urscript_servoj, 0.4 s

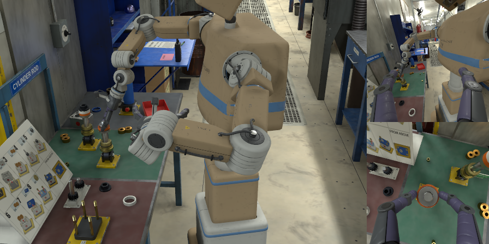R joints 89 35 -113 98 -52 -28 -121, 494 -263 189, 46 -1 -89, -3 -100 0, 45, tips 0 -31 146, 0 30 146. L joints 41 73 -29 103 -66 73 125, 281 259 484, -22 -97 -7, -97 23 -6, 126, tips 0 75 146, 0 -74 147. Torso joints 673. Base. Camera 349 1364 1013, -11 -88 -46, -99 14 -3
servoj([1.5507, 0.6177, -1.9784, 1.7026, -0.9154, -0.4883, -2.1073]) # right
rq_move(164) # right
set_thumb([0.000, -0.031, 0.146]) # right
set_index([0.000, 0.030, 0.146]) # right
servoj([0.7100, 1.2791, -0.5036, 1.7936, -1.1582, 1.2693, 2.1837]) # left
rq_move(0) # left
set_thumb([0.000, 0.075, 0.146]) # left
set_index([0.000, -0.074, 0.147]) # left
set_torso([0.673])
set_base([0.000, 0.000, 0.0000])

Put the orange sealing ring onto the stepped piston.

servoj([1.5403, 0.6179, -1.9819, 1.6979, -0.9013, -0.4956, -2.1157]) # right
rq_move(139) # right
set_thumb([0.000, -0.038, 0.146]) # right
set_index([0.000, 0.038, 0.146]) # right
